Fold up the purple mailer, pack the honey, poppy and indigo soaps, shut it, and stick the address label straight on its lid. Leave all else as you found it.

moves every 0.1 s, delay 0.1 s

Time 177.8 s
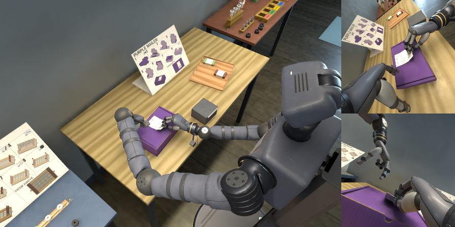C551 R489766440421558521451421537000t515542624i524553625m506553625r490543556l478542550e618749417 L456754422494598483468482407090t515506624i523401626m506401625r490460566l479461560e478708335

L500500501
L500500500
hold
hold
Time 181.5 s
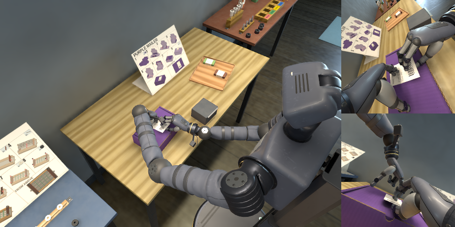C551 R489766440421558521451421537023t514526624i524564625m506564625r490541564l478540556e617749417 L471767438494599486467485407089t515506624i524401625m506403625r490460566l479461560e487713349

Lm499489500
Rt501500501l501500502 Lm499489500
Rt500500501r500499501 Lm499488499
Rt500501500
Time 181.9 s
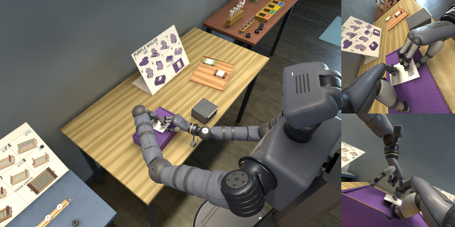C551 R489766440421558520451421537023t516526624i524565626m506564625r490541566l478540559e618749417 L471767438494599486467485407089t515506624i524401625m506402625r490460566l479461560e487713349

Lm500488499
Rt499501500
Rt499502500
R502499499
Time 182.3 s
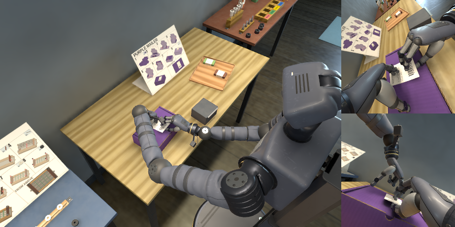C551 R489767440421558520451421537022t516527625i524565626m506564625r490540567l479540559e618749417 L471767438494599486468485407090t515506624i524401625m506399625r490460566l479461560e487713349

R506497497 Lm500491500
R508497496e509500500
R507497496e508499504 Lm500492501
Re505499503
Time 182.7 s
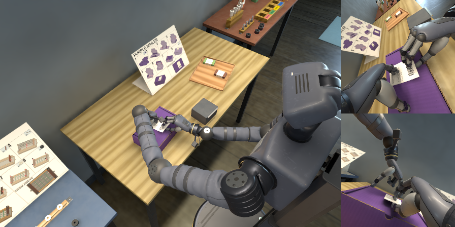C551 R491765438421558520451421537020t515529625i524565626m506564625r490540567l479540559e620749416 L471767438494599486468485407091t515505624i524401625m506398625r490460566l479461560e487713349

Lm501493501
R499501501 Lm501493500
hold
R501501500t500497500i500503500m500504500 L500507498
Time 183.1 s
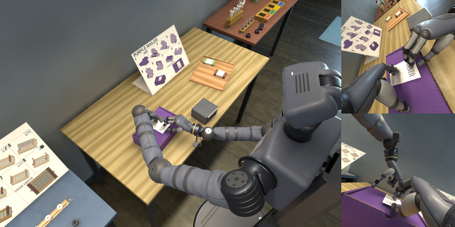C551 R492765437421558520451421537020t515529625i524565626m506564625r490540567l479540559e622749417 L471767438494599486468485407090t515505624i524401625m506399626r490460566l479461560e487713349

R511498494t500488500i500512500m500513500 L500501499m500493500
R522494490t500481499i500519499m500519500 L501494498m500494500
R532485505m500515500 L507494496m500496500
R539478524t500491500 L513496492m500504500
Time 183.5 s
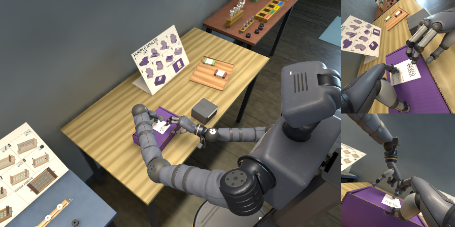C551 R499763435422559520451421537050t515515624i524580625m506580625r490540567l479540560e627750416 L471766438494599484468483407093t515505624i524401625m506393626r490460566l479461560e487713349

R542474533500500500500 L516500490m500506500
R539476532 L515501491m500506500e496505486
R524485521 L509505494
L503507497
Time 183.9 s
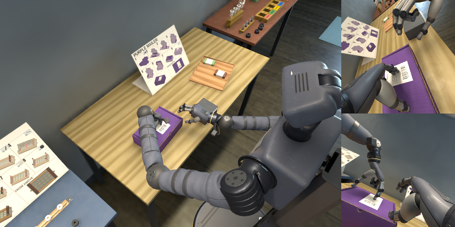C551 R516753448422559520451421537060t515509625i524584625m506584625r490540567l479540560e644743427 L477766434494598483467482407090t515505624i524401625m506400626r490460566l479461560e486715344

L500509499
L500507499
L500501498
L502494497
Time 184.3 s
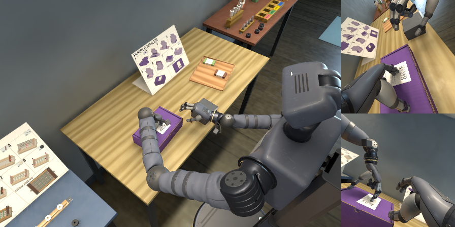C551 R516752448422559520451421537060t515509625i524584625m506584625r490540567l479540560e646742429 L478767434494599485468484407090t515505624i524401625m506401625r490460566l479461560e486716343

L514493490
L525497483
L520504485
L508507495
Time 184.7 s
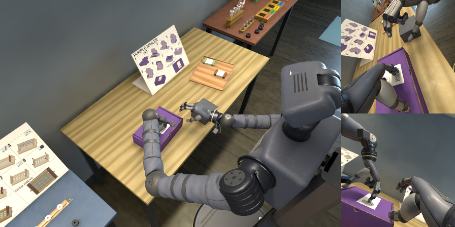C551 R516753448422559520451421537060t515509625i524584625m506584625r490540567l479540560e646742429 L485766429494598483467483407090t515505624i524401625m506400626r490460566l479461560e485718338

L501509500
L500510501
hold
R500500500
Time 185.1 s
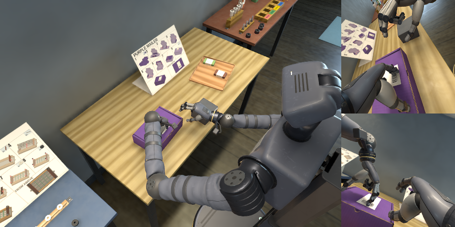C551 R516752448422559520451421537060t515509625i524584625m506584625r490540567l479540560e646742429 L486768429494599485467484407088t515505624i524401625m506403625r490460566l479461560e486719336

L499507498m500496501
hold
Lm500496501
Lm500495501
R499501501
R499501502 Lm500494501
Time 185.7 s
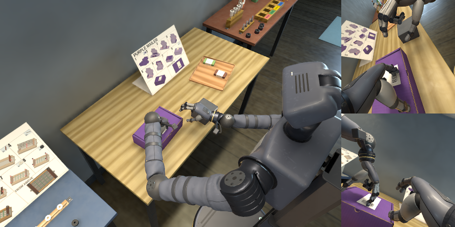C551 R516752448422559520451421537060t515509625i524584625m506584625r490540567l479540560e646742429 L486768429494599486467485407089t515506624i524401625m506403625r490460566l479461560e486720336

hold
Lm500494501
Lm500493501
hold
L499502499
L499492499m501492500
L491482493
L476473481m500501500
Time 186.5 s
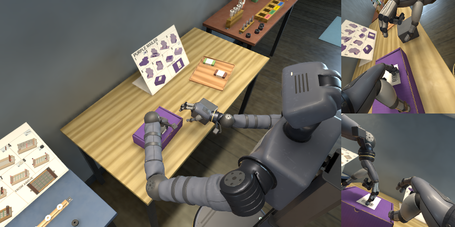C551 R516753449422559520451421537060t515509625i524584625m506584625r490540567l479540560e646742429 L485766428494599484468483407092t515506624i524401625m506397626r490460566l479461560e485719336

L464470470m499505500
L458471465
L458473465m500503500
L461475468
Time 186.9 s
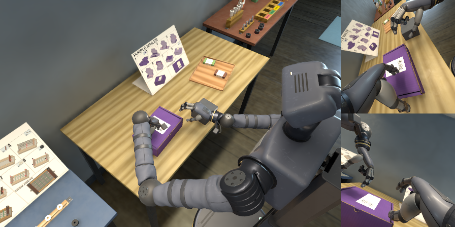C551 R516752449422559520451421537060t515509625i524584625m506584625r490540567l479540560e646742429 L472754417494598484468483407090t515506624i524401625m506399625r490460566l479461560e479713327

L470480476
L483489486
L494496494
hold
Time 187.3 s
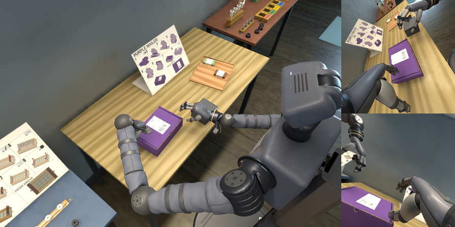C551 R516752449422559520451421537060t515509625i524584625m506584625r490540567l479540560e646742429 L459746406495598484467483407090t515506624i524401625m506400626r490460566l479461560e475708319

hold
hold
hold
hold
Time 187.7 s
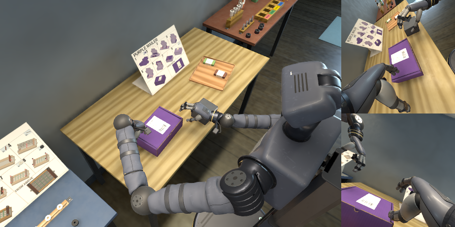C551 R516753449422559520451421537060t515509625i524584625m506584625r490540567l479540560e646742429 L459746406494598483467482407090t515506624i524401625m506400626r490460566l479461560e475708319

L500500501
hold
hold
hold
hold
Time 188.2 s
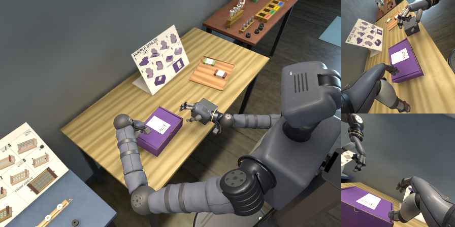C551 R516753449422559520451421537060t515509625i524584625m506584625r490540567l479540560e646742429 L459746406494598483467482407090t515506624i524401625m506400626r490460566l479461560e475708320

hold
hold
hold
hold
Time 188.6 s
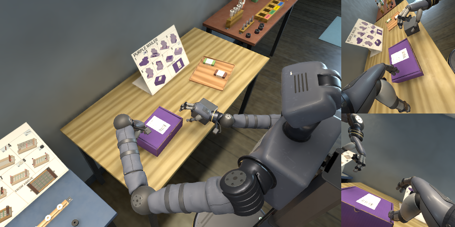C551 R516753449422559520451421537060t515509625i524584625m506584625r490540567l479540560e646742429 L459746406494598483468482407090t515506624i524401625m506400626r490460566l479461560e475708320

hold
hold
hold
hold
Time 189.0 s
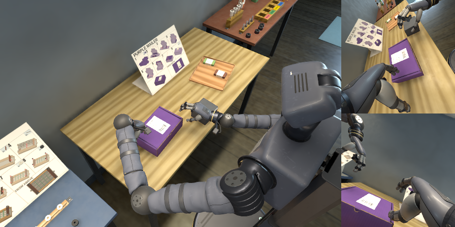C551 R516753449422559520451421537060t515509625i524584625m506584625r490540567l479540560e646742429 L459746406494598483468482407090t515506624i524401625m506400626r490460566l479461560e475708320

done
